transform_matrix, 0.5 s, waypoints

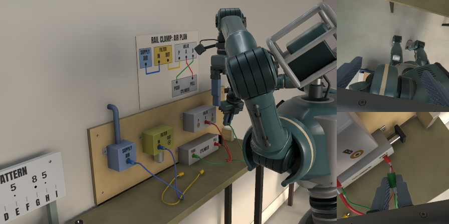R 547 -380 170, 32 -13 -94, -39 -92 0, 14. L 199 208 456, 0 0 -100, 0 -100 0, 110. Base. Camera -281 1034 677, 62 -73 -27, -77 -64 -3
right matrix: 0.864 -0.387 0.322 0.547 -0.363 -0.922 -0.133 -0.380 0.349 -0.002 -0.937 0.170; gripper: 0.014
left matrix: 1.000 0.001 0.000 0.199 0.001 -1.000 0.000 0.208 0.000 0.000 -1.000 0.456; gripper: 0.110
base: 0.000 0.000 0.000

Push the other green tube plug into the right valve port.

right matrix: 0.937 -0.019 0.349 0.556 -0.018 -1.000 -0.006 -0.351 0.349 -0.001 -0.937 0.189; gripper: 0.000
left matrix: 1.000 0.001 0.000 0.200 0.001 -1.000 0.000 0.208 0.000 0.000 -1.000 0.455
